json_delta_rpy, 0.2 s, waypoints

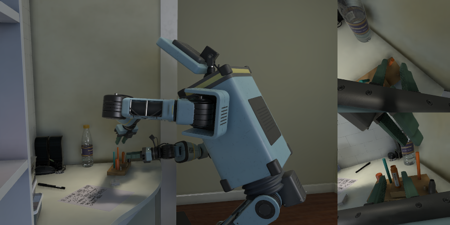R 553 56 78, 84 54 -8, 54 -84 0, 34. L 617 38 143, 60 -23 -77, -36 -93 0, 29. Base. Camera -380 1300 506, 48 -87 -13, -87 -49 0

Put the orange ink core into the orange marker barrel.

{"right": {"position": {"x": 24.1, "y": 13.1, "z": -10.2}, "rotation": {"roll": -0.6, "pitch": 0.4, "yaw": -0.5}}, "left": {"position": {"x": 22.5, "y": -6.8, "z": -31.9}, "rotation": {"roll": -0.1, "pitch": -0.1, "yaw": 0.0}, "grip": 0.24}}
